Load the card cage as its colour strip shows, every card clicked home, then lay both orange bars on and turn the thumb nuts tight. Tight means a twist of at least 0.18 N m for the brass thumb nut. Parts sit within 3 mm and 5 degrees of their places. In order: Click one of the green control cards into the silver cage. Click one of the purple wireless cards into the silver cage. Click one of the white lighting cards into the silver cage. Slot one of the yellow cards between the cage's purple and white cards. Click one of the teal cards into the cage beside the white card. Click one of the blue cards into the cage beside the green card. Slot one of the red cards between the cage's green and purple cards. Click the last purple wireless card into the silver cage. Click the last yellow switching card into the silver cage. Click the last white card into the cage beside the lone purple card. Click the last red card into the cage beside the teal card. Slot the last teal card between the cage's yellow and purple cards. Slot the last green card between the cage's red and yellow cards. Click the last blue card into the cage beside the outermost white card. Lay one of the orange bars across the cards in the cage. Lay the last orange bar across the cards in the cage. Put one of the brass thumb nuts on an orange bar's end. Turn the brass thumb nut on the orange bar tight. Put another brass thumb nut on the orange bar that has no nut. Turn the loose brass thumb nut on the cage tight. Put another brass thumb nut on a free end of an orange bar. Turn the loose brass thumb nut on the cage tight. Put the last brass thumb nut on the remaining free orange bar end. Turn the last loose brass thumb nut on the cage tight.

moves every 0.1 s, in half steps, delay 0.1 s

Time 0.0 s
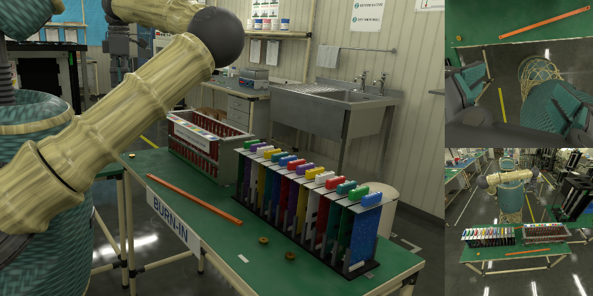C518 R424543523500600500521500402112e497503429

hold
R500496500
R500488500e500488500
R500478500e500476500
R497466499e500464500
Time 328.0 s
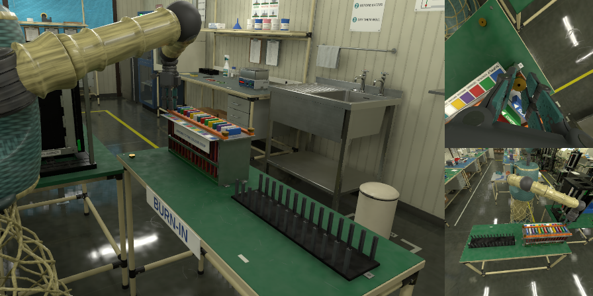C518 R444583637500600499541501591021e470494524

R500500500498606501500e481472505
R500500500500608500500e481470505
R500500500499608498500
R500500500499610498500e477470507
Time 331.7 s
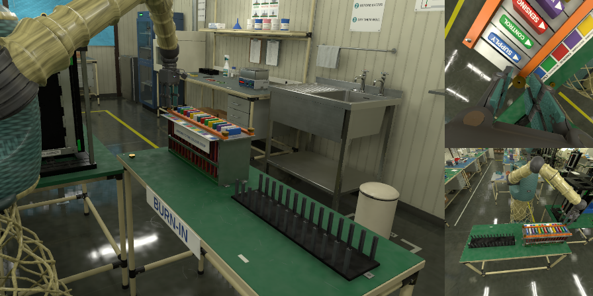C518 R444580636500600499455499411032e444467530

R500502500500382500500
R500500500500386500500e545534489
R500500500500388500500
R500500500498390501500e538536492
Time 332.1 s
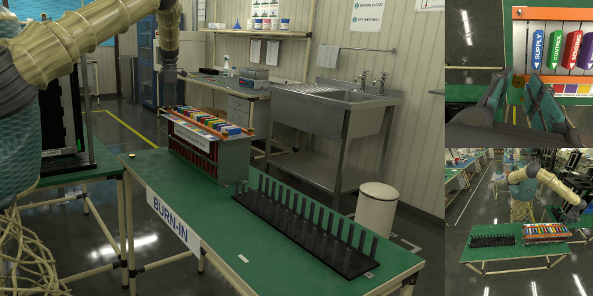C518 R444580637500600499540499408032e454474527

R500500500498390501500
R500500500501390502500e531534492
R497500499501390502500
R499500498500390500500e528534493
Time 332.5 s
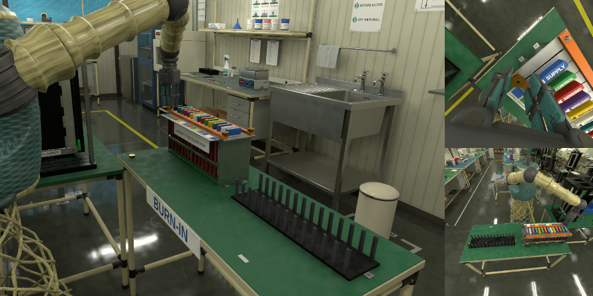C518 R444580637500600498594500466032e461481525

R500500500500392500500
R500502500500392500500e524534495
R500500500500394500500
R498500501501398502500e519530495
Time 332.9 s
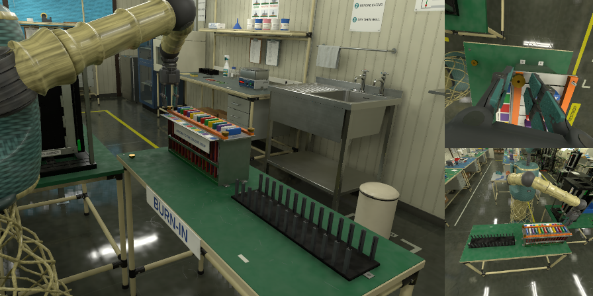C518 R444580637500600498589501545032e467488524

R498500501500406500500
R500508500500422500500e513526499
R500516500500442500500e511526500
R500520500500464500500
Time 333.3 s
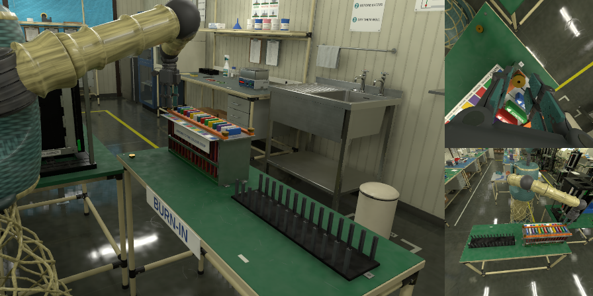C518 R444580637500600499545501589032e470493524

hold
hold
R499498498500500500500
hold
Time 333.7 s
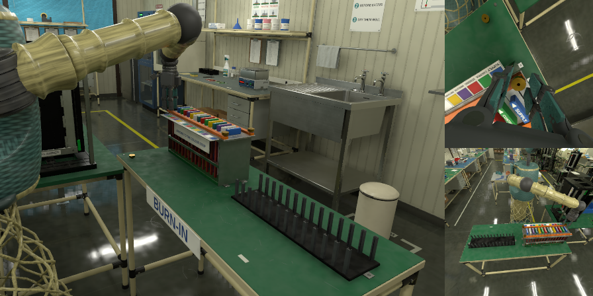C518 R444583637500600499525501597032e471496524

hold
hold
R498500501500500500468
hold
